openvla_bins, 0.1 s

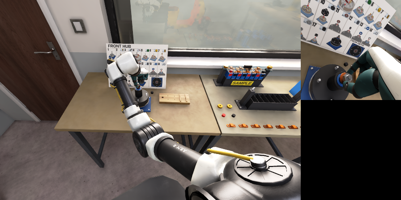R -70 -91 744, -2 68 73, 36 -68 64, 7, tips 14 31 124, 15 61 126, 6 45 65, -10 42 58, -22 41 53. Base. Head -27 46. Camera 653, 0 -69 -73

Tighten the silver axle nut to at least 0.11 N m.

128 127 128 128 156 158 0 128 128 128 128 128 128 128 128 128 128 128 128 128 128 128 128 128 128 128 128
